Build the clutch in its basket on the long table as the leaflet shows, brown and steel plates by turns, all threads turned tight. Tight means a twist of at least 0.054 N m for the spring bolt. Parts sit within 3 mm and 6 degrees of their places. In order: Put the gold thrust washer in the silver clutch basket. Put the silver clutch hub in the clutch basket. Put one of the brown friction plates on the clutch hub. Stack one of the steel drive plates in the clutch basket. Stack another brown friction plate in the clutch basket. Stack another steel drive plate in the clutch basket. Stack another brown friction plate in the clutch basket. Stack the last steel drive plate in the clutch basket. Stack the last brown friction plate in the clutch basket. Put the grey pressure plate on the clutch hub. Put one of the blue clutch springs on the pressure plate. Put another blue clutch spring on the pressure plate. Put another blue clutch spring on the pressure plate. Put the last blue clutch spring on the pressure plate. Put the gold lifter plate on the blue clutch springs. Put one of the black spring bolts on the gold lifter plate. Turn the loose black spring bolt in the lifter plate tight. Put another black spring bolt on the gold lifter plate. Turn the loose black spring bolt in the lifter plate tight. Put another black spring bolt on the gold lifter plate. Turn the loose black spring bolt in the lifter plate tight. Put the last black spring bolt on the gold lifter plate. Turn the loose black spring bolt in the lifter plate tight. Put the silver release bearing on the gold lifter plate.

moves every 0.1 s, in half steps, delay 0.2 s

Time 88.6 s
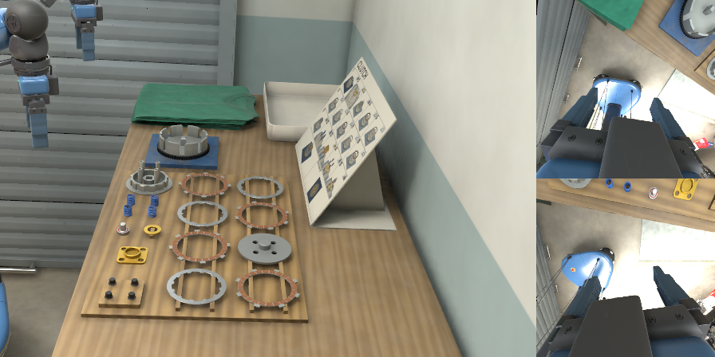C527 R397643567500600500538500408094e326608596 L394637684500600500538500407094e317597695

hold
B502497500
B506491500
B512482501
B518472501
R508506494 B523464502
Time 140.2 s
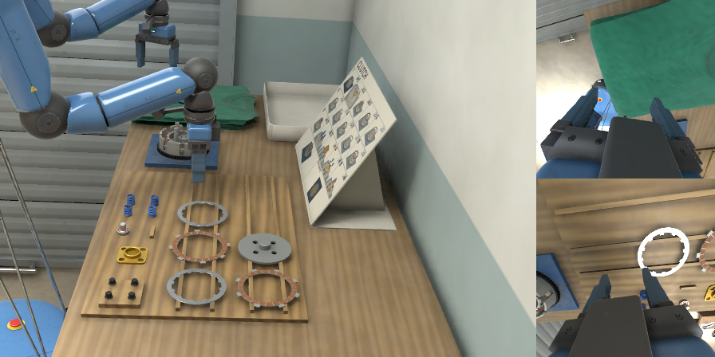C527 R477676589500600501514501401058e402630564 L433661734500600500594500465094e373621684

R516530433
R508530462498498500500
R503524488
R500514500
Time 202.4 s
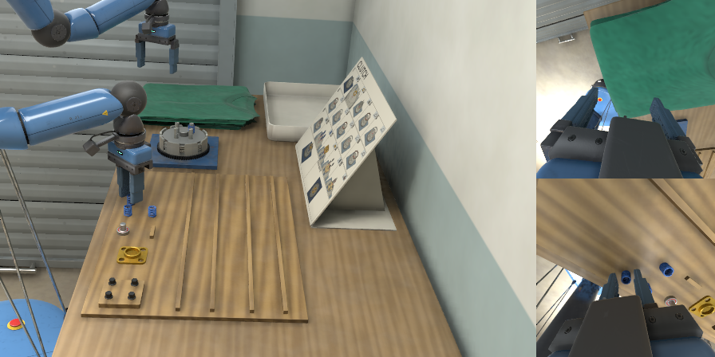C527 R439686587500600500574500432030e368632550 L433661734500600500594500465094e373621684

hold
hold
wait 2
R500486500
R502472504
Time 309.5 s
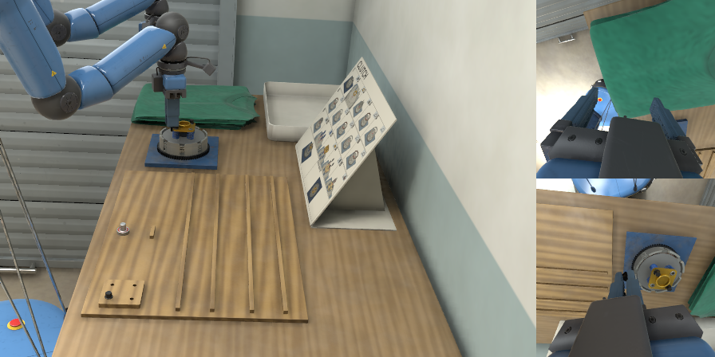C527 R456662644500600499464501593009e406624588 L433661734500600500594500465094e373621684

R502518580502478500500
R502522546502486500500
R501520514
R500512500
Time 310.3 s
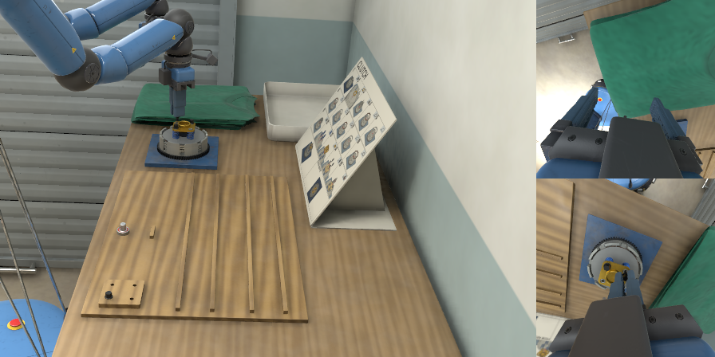C527 R456667664500600500447500585009e410617599 L433661733500600500594500465094e373621684

R500508500
R500508500
R500508500
R500510498
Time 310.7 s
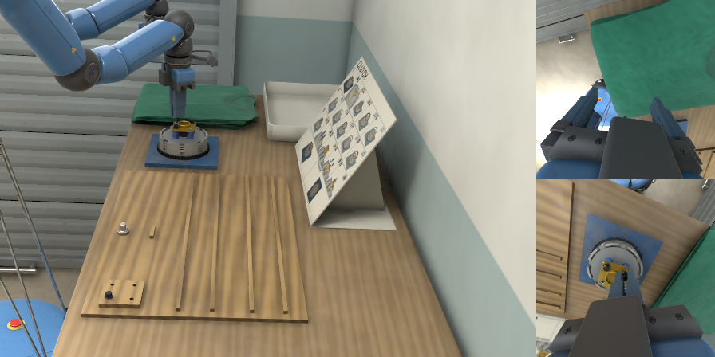C527 R456668664500600500447500585009e410617599 L433661734500600500594500465094e373621684

R500508498
R500506500
R500504500
hold
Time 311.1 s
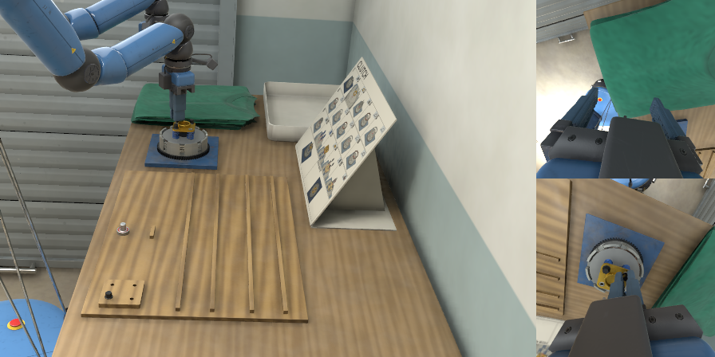C527 R456670664500600500447500585009e410617599 L433661734500600500594500465094e373621684

hold
R500502500500546500500
R500502500500592500500
R500502500500608500500
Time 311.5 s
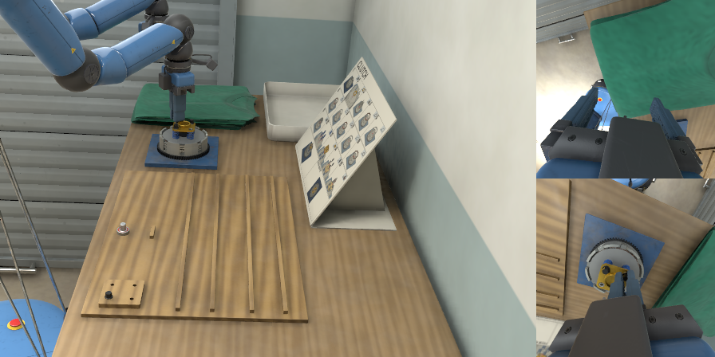C527 R456670664500600500459500591009e410617599 L433661734500600500594500465094e373621684

R500502500500610500500
R500502500500610500500
R500502500500610500500
R500502500500610500500
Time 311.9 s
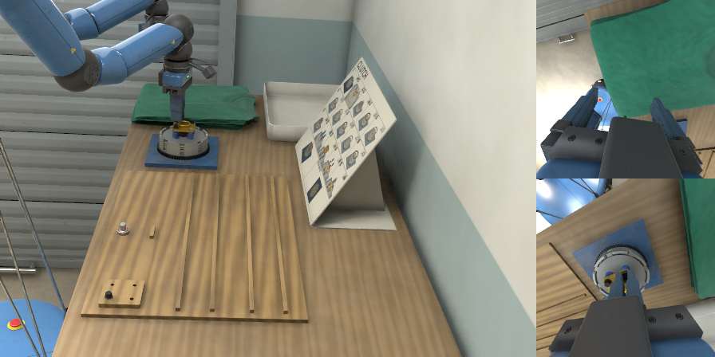C527 R456670664500600500549500587009e410617599 L433661734500600500594500465094e373621684

R500502500500612500500
R500502500500610500500
R500502500500610500500
R500502500500610500500
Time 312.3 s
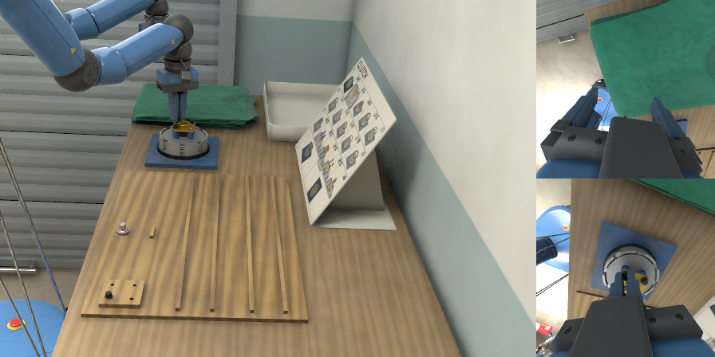C527 R456670664500600500598500522009e410617599 L433661734500600500594500465094e373621684

R500502500500610500500
R502502500500610500500
R502502500500610500500
R502502500502610500500
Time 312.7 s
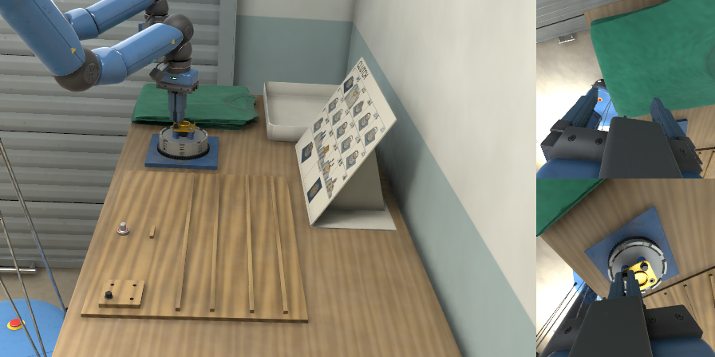C527 R456670664500600499587500451009e410617599 L433661734500600500594500465094e373621684

R502502500502610500500
R502502500500610500500
R502502500500610500500
R502502500500610498500
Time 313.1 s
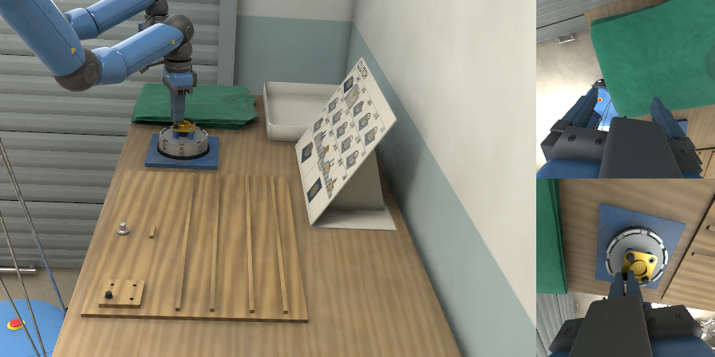C527 R456670664500600500512500401009e410617599 L433661734500600500594500465094e373621684

R502500500500610498500
R502500500500610500500
R502500500500610500500
R502500500500610498500
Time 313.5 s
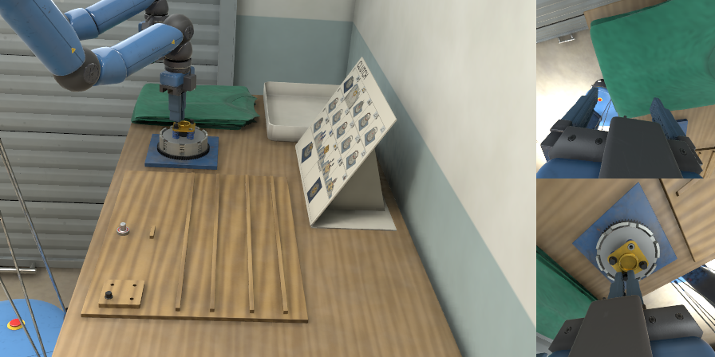C527 R456670664499600500434499425009e410617599 L433661734500600500594500465094e373621684

R502500500500610498500
R500500500500608500500
R500500500500600500500
R500500500500564498500
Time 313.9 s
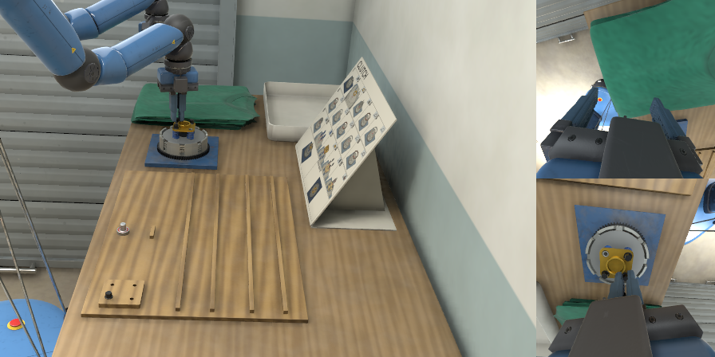C527 R456670664500600500400500499009e410617599 L433661734500600500594500465094e373621684

hold
R500500500500502500500
hold
R500500500500500500510
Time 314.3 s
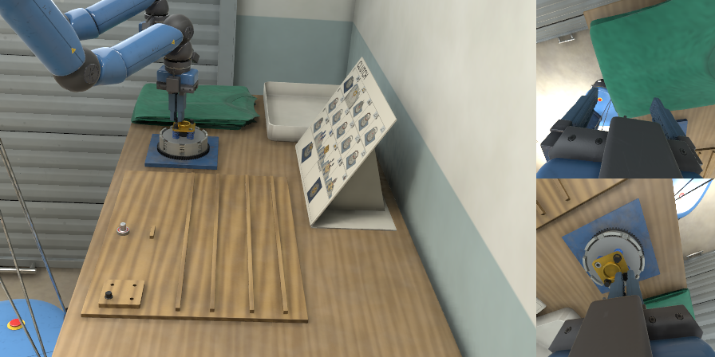C527 R456670664500600500401500517009e410617599 L433661734500600500594500465094e373621684

R500500500500500500507
hold
hold
hold
hold
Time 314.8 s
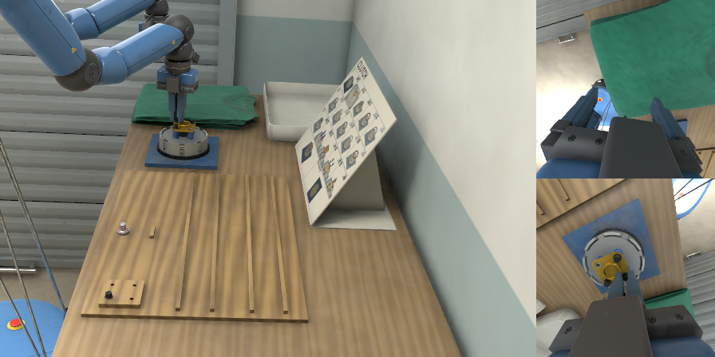C527 R456670664500600500401500517016e410617599 L433661734500600500594500465094e373621684

R500500498500492500500
R500500498500456500500
R500498500500416500500
R500498500500398500500
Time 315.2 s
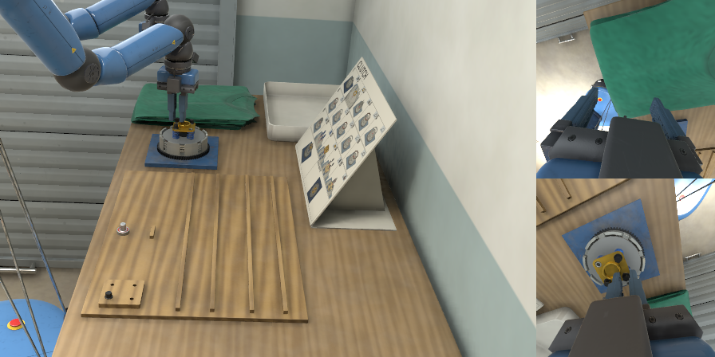C527 R456670664500600500400500493016e410617599 L433661734500600500594500465094e373621684

R500500500500396500500
R500500500500396500500
R500500500500396500500
R500498500500394500500
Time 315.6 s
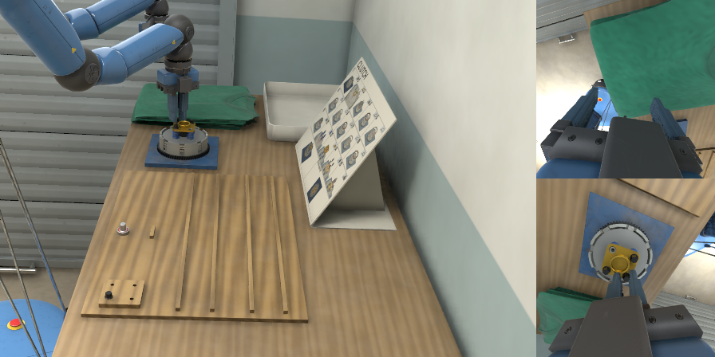C527 R456670664500600500428500431016e410617599 L433661734500600500594500465094e373621684

R498498500500394500500
R498500500500396500500
R500500500500396500500
R500500500500394500500
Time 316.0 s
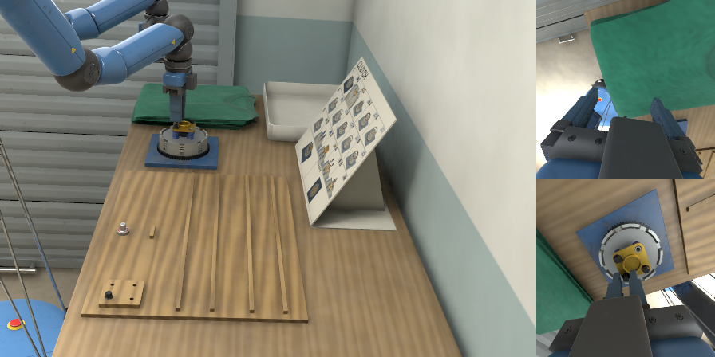C527 R456670664500600500500500400016e410617599 L433661734500600500594500465094e373621684

R500498500500394500500
R500498498500396500500
R500500498500396500500
R500500500500396500500
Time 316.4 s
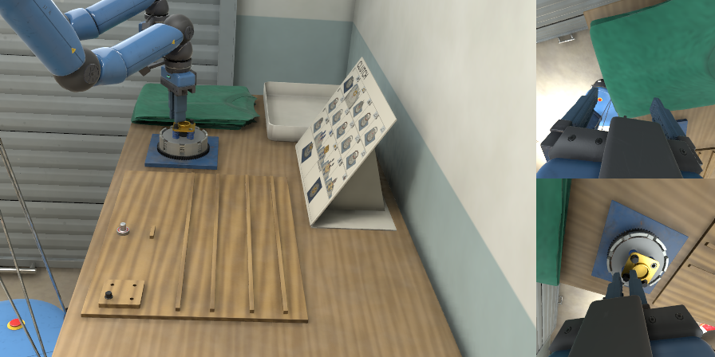C527 R456670664500600500572500431016e410617599 L433661734500600500594500465094e373621684

R500500500500394500500
R500498500500396500500
R498500500500396500500
R500500500500394500500
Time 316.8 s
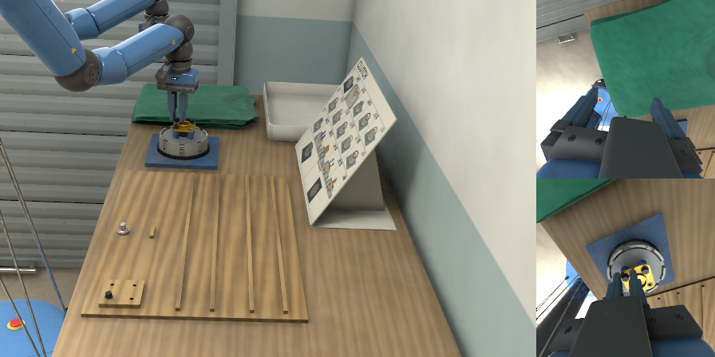C527 R456670664500600500599500514016e410617599 L433661734500600500594500465094e373621684

R500500500500396500500
R500498500500396498500
R500498500500394498500
R500500500500394500500
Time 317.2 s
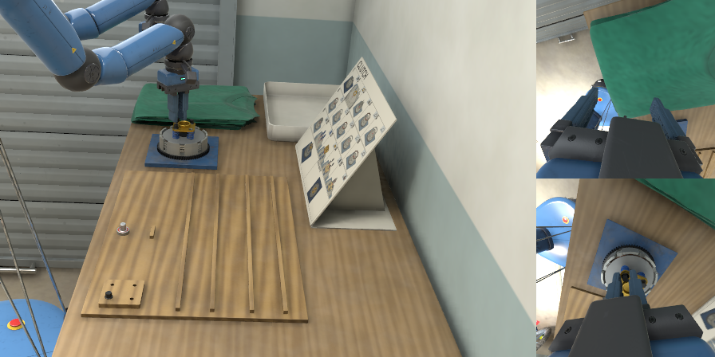C527 R456670664500600500566500575016e410617599 L433661734500600500594500465094e373621684

R500500500500396500500
R498498498500396500500
R498498498500402500500
R500500500500440500500
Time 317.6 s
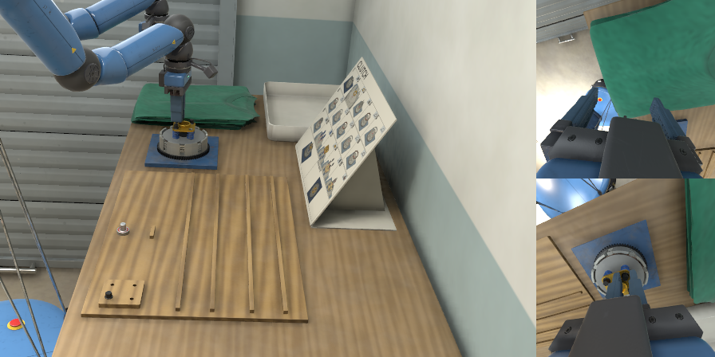C527 R456670664500600500482500598016e410617599 L433661734500600500594500465094e373621684

R500500500500480500500
hold
hold
R500500500500500500491
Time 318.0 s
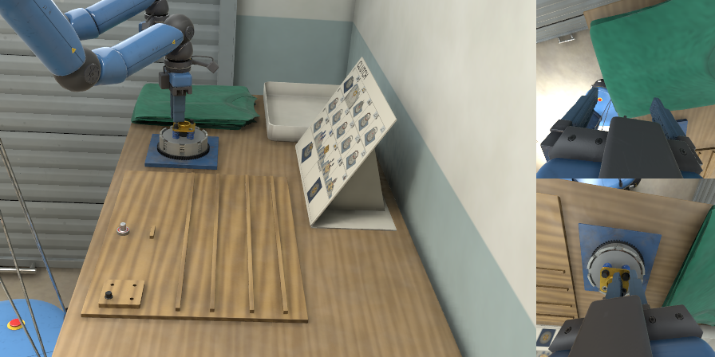C527 R456670664500600500465500594016e410617599 L433661734500600500594500465094e373621684

hold
hold
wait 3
R500498500500508500497
R500498500500548500497
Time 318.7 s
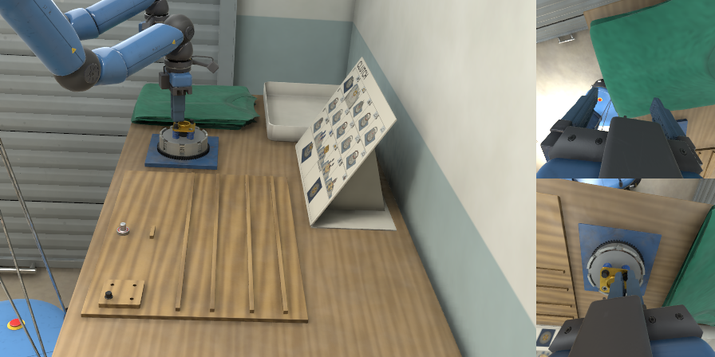C527 R456670664500600500465500594009e410617599 L433661734500600500594500465094e373621684

R500498500500588500497
R500498500500606500497
R500498500500608500497
R500498500500608500497
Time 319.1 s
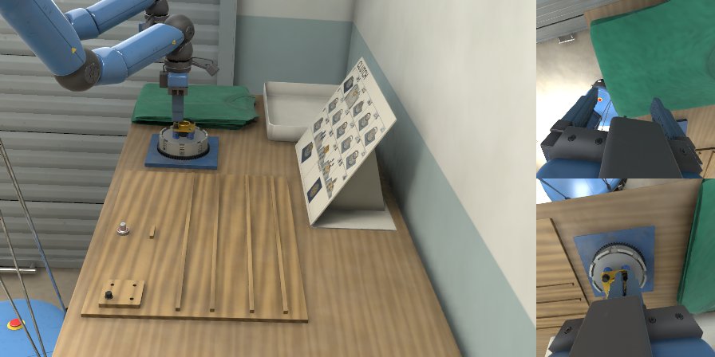C527 R456670664500600500520500598009e410617599 L433661734500600500594500465094e373621684

R500498500500608500497
R500498500500610500497
R500498502500610500497
R500498502500608498497
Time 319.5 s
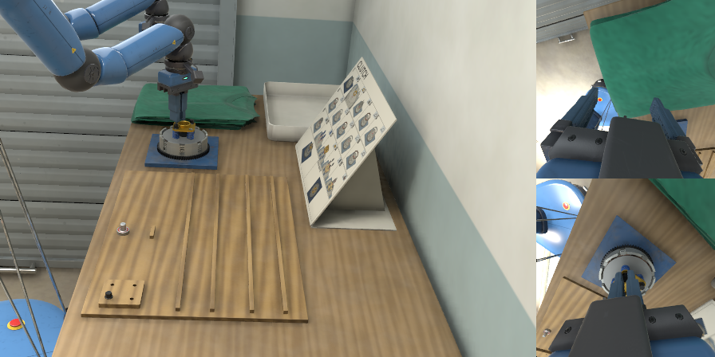C527 R456670664500600500581500559009e410617599 L433661734500600500594500465094e373621684

R500498500500608498500
R500498500500608500500
R500498500500610500500
R500500502500610500500
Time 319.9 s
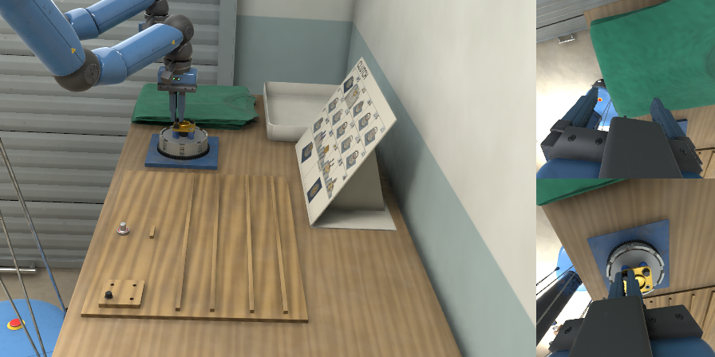C527 R456670664500600500598500480009e410617599 L433661734500600500594500465094e373621684

R500500500500608500497
R502498500500608500500
R502500500500610500500
R502500500500610498497
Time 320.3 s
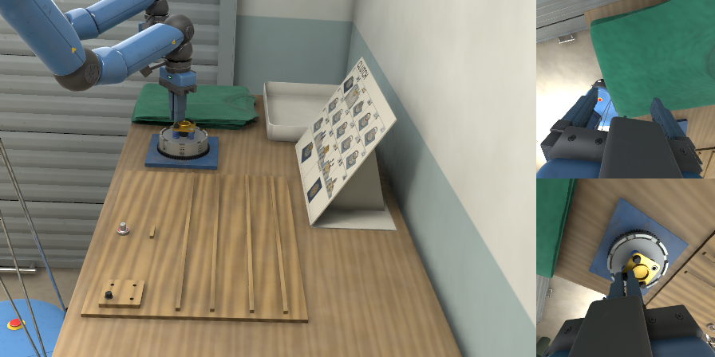C527 R456670664499600500541500409009e410617599 L433661734500600500594500465094e373621684

R500500500500610498497
R500500500500608498500
R502500500500608500500
R502500500500608500497
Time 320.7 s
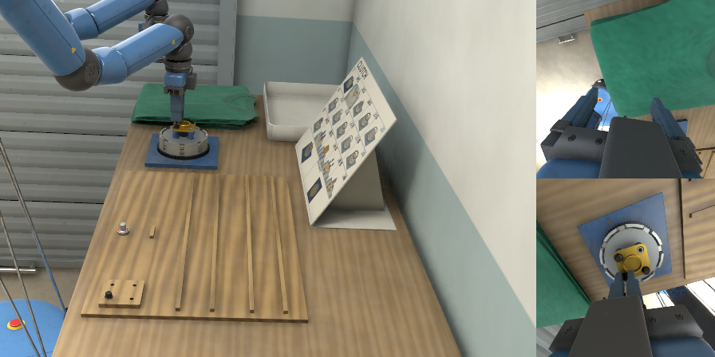C527 R456670664500600500460500408009e410617599 L433661734500600500594500465094e373621684

R502500498500608498500
R500500498500608498500
R500500500500610500500
R500500500500610500500
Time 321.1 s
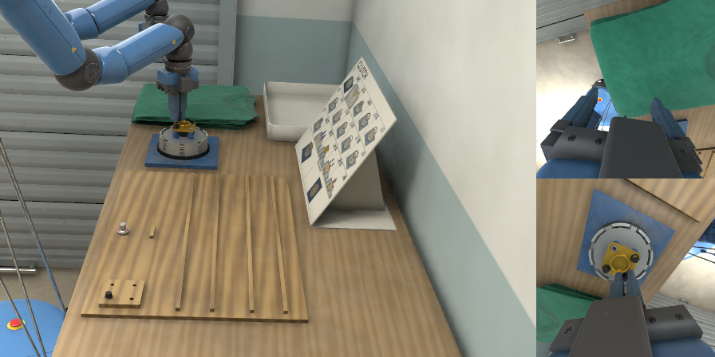C527 R456670664500600500409500458009e410617599 L433661734500600500594500465094e373621684

R500500498500602500500
R500500498500562500500
R500500500500520500500
hold
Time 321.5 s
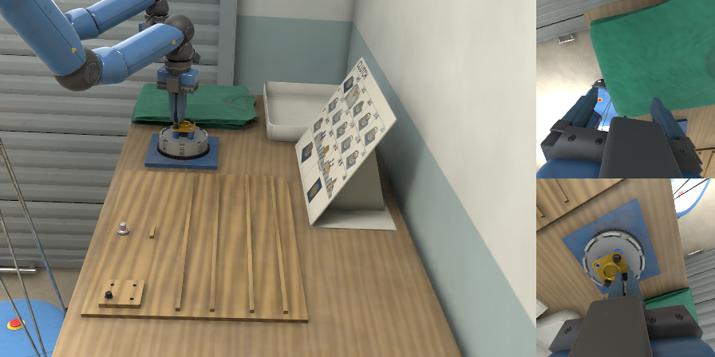C527 R456670664500600500406500533009e410617599 L433661734500600500594500465094e373621684

hold
R500500500500500500510
R500500500500500500506
hold
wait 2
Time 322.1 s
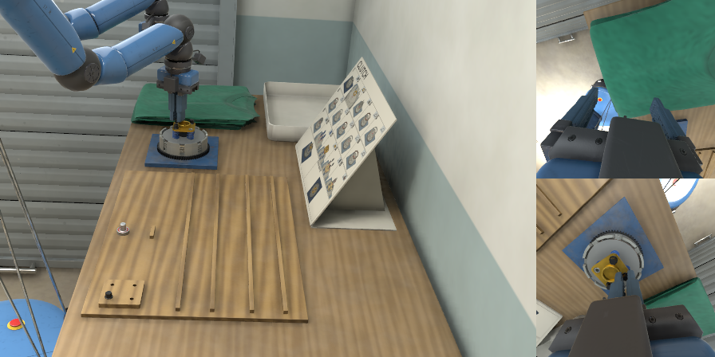C527 R456670664500600499407500537009e410617599 L433661734500600500594500465094e373621684

hold
R500498498500476500500
R500498498500430500500
R500500500502400500500
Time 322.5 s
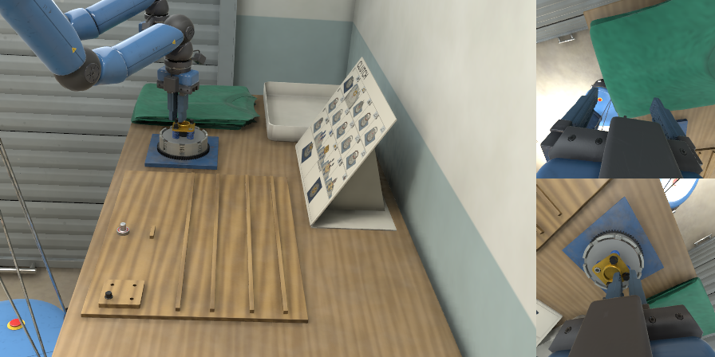C527 R456670664500600500406500534015e410617599 L433661734500600500594500465094e373621684

R498500500502394500500
R498498500500392500500
R500498500500390500500
R500500500500390500500
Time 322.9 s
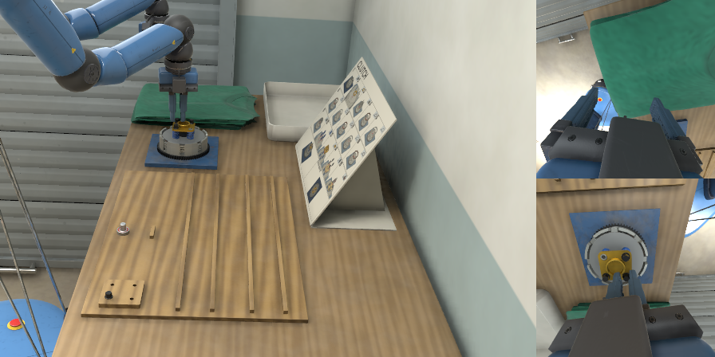C527 R456670664500600500412500453015e410617599 L433661734500600500594500465094e373621684

R500500500500392500500
R500500500500392500500
R500498500500392500500
R500498500500392500500
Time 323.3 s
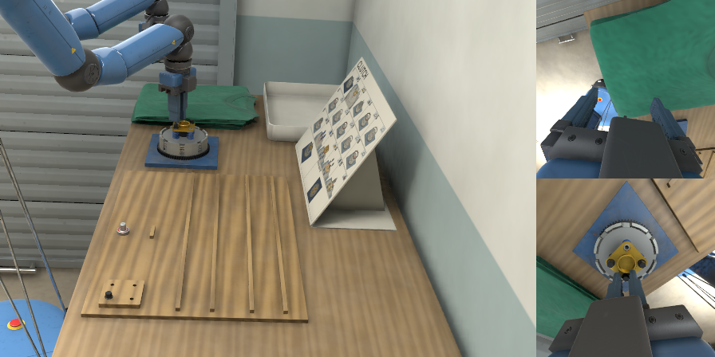C527 R456670664500600500466500406015e410617599 L433661734500600500594500465094e373621684

R500498500500390500500
R500500500500390500500
R500500500500392500500
R500500500500392500500
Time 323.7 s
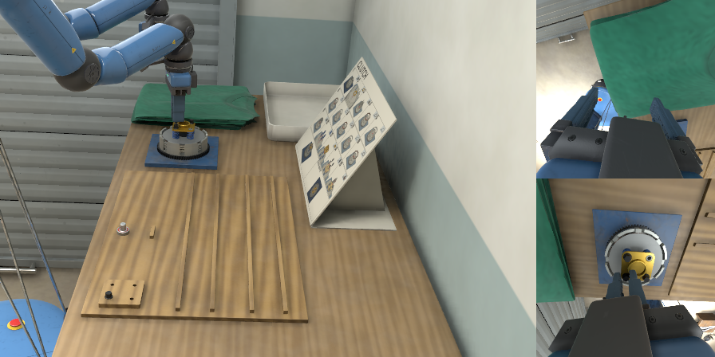C527 R456670664500600500556500417015e410617599 L433661734500600500594500465094e373621684

R498500498500390500500
R498498498500390500500
R500498500500392500500
R500500500500392500500
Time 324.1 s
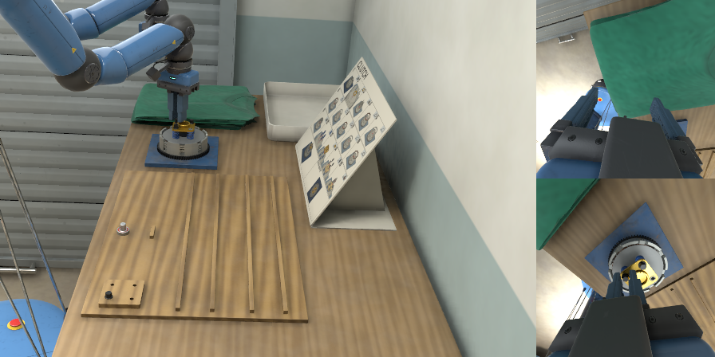C527 R456670664500600500599500487015e410617599 L433661734500600500594500465094e373621684

R500500500500390500500
R500500500500414500500
R500498500500460500500
hold
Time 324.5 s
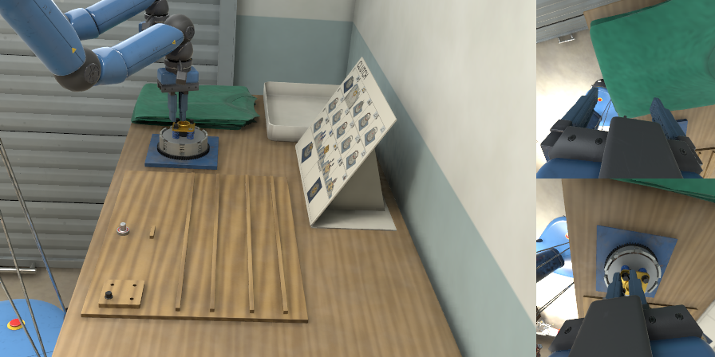C527 R456670664500600500581501559015e410617599 L433661734500600500594500465094e373621684

hold
hold
R500500500500500498491
hold
hold
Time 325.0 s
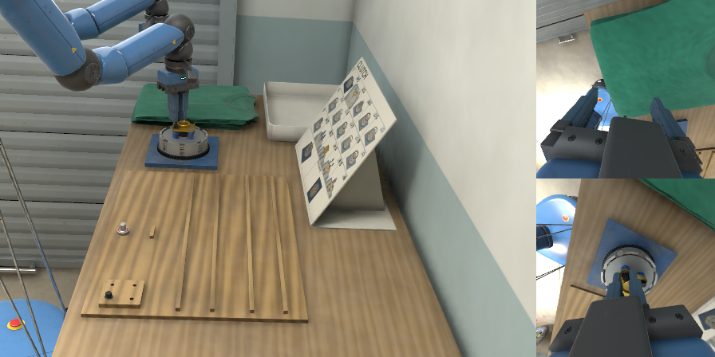C527 R456670664500600500578500562015e410617599 L433661734500600500594500465094e373621684

hold
hold
hold
R500500500500526500500
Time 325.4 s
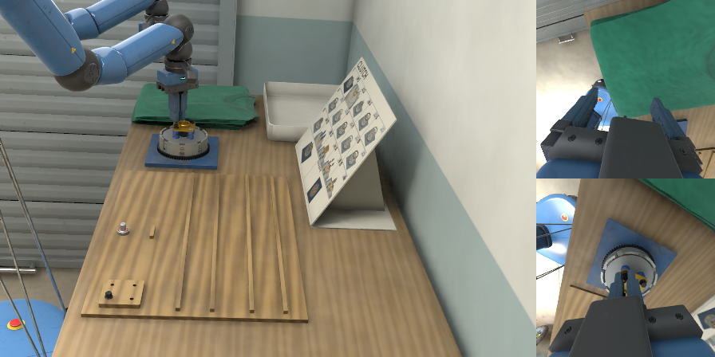C527 R456670664500600500578500562009e410617599 L433661734500600500594500465094e373621684

R500500500500570500497
R500500500500598500497
R500500500500608500497
R500500500502610500497
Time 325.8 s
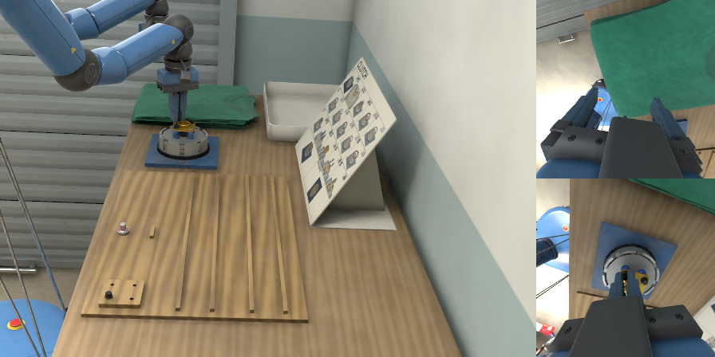C527 R456670664500600500595500531009e410617599 L433661734500600500594500465094e373621684

R500500500502608500500
R500500500500608500500
R500500500500610500500
R500500500500610500497
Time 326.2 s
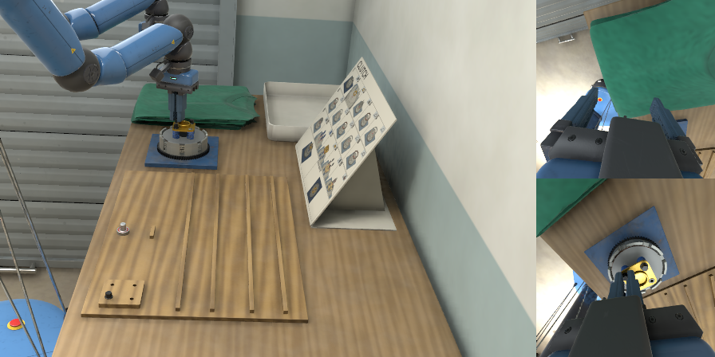C527 R456670664500600500582500442009e410617599 L433661734500600500594500465094e373621684

R502500500502610500497
R502500500502610500500
R500500500500608500500
R502500500500608500500
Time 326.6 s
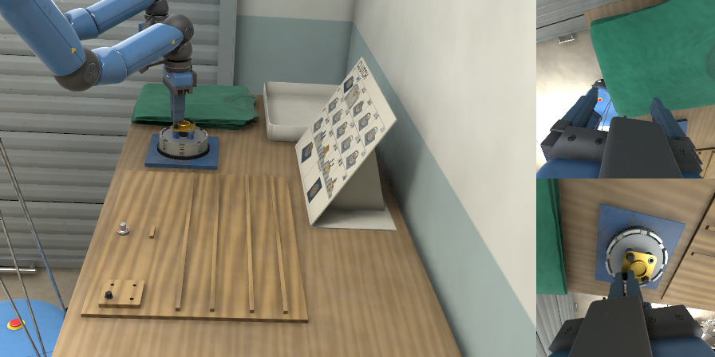C527 R456670664500600500521500402009e410617599 L433661734500600500594500465094e373621684

R502500500500610500497
R500500500500610500500
R500500500500608498500
R500500500500608498497
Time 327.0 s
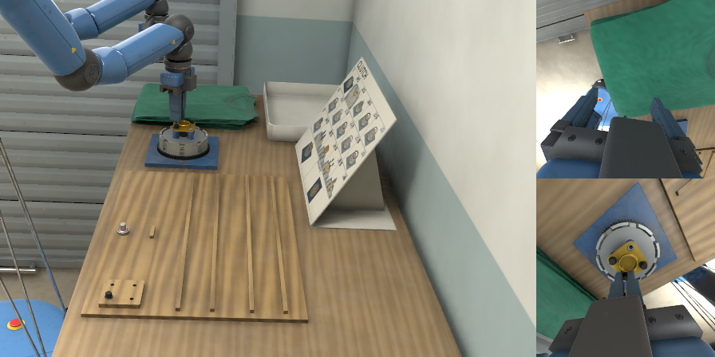C527 R456670664500600500433499426009e410617599 L433661734500600500594500465094e373621684

R502500500500608500497
R502500500502608500500
R500500498500610498500
R500500498500586498500
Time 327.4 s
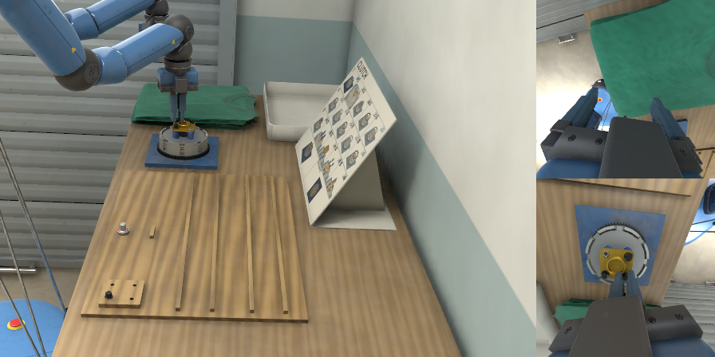C527 R456670664499600500401499488009e410617599 L433661734500600500594500465094e373621684

R500500500500540500500
hold
hold
R500500498500500500510
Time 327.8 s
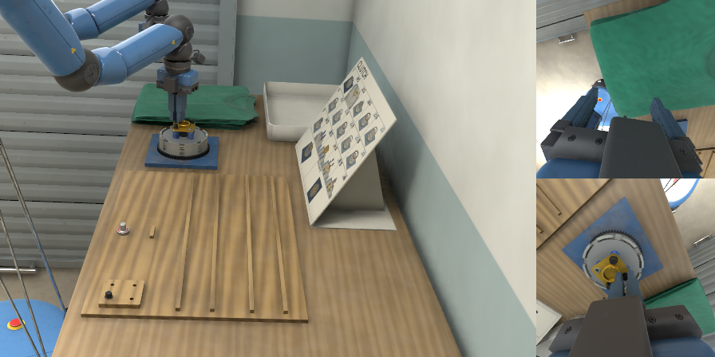C527 R456670664500600500407500537009e410617599 L433661734500600500594500465094e373621684

R500500498500500500506
hold
hold
hold
hold
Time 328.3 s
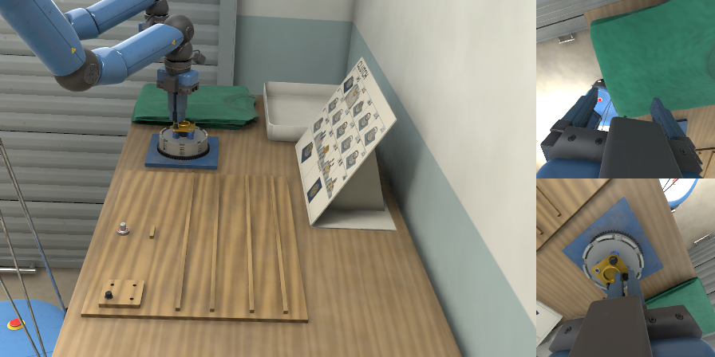C527 R456670664500600500407500537015e410617599 L433661734500600500594500465094e373621684

R500498500500492500500
R500498502500452500500
R500500502500412500500
R500500500500396500500
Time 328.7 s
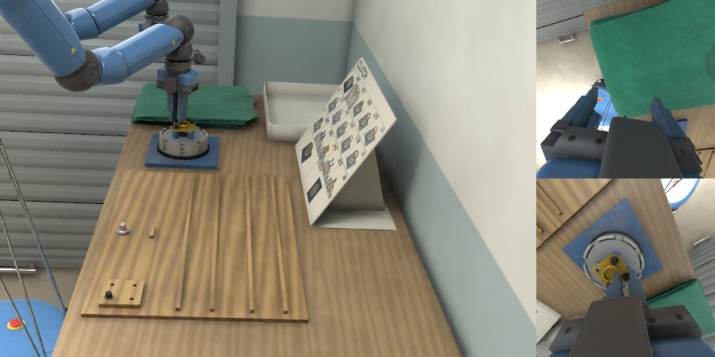C527 R456670664500600500402500522015e410617599 L433661734500600500594500465094e373621684

R500498500500392500500
R500498500500390500500
R500500500500390500500
R498500500500392500500
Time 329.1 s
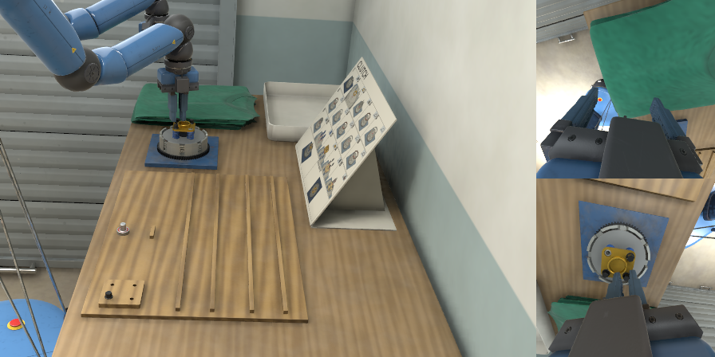C527 R456670664500600500424500435015e410617599 L433661734500600500594500465094e373621684

R498500498500392500500
R500498498500390500500
R500498500500392500500
R500500500500392500500
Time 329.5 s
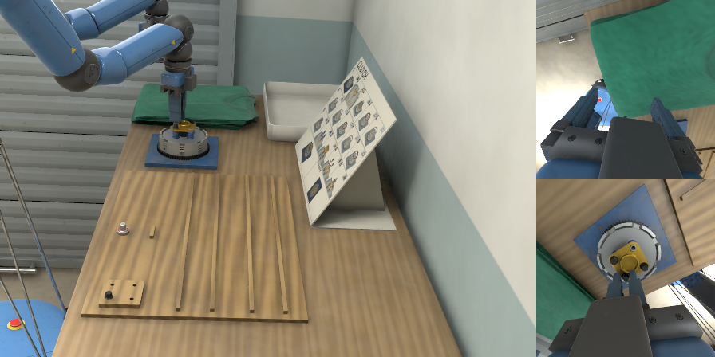C527 R456670664500600500487500401015e410617599 L433661734500600500594500465094e373621684

R500500500500392500500
R500500500500390500500
R500498500500390500500
R500498500500392500500
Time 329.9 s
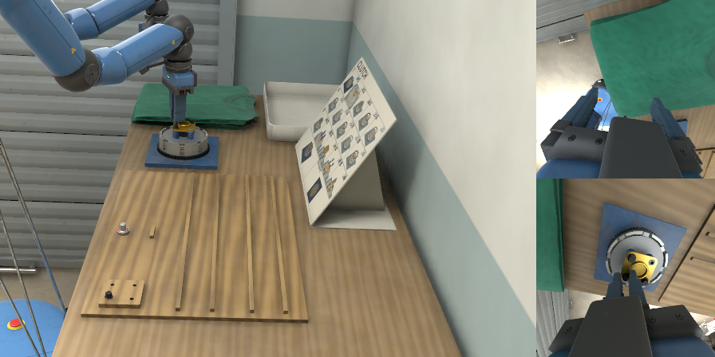C527 R456670664500600500565500424015e410617599 L433661734500600500594500465094e373621684

R500500500500392500500
R500500500500390500500
R500498500500392500500
R500498498500392500500
